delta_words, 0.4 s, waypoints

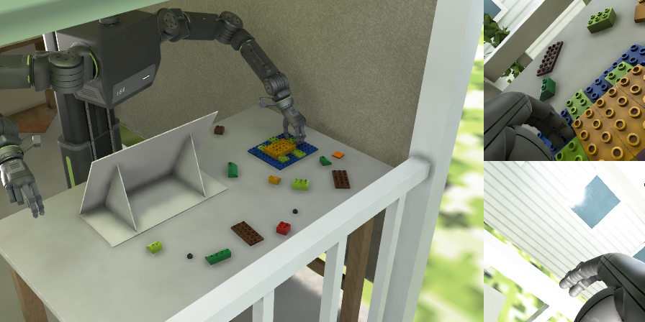R -476 804 1042, 18 94 -29, 52 -34 -78, 69, tips 13 -2 104, 20 80 106, 5 80 105, -8 34 55, -18 33 50. L 178 1047 1751, 2 100 -1, -66 2 75, 38, tips 13 -14 104, 20 -64 106, 5 -64 105, -9 -35 49, -19 -34 45. Base. Camera 1077, 0 55 84, 100 0 0

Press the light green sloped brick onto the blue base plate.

R right 0 tipaway 0 open 1t500500500i499500500r500500500l500500500 L up 68 open 8t500504500i500495500m501496500r500501505l501501504 B500500500
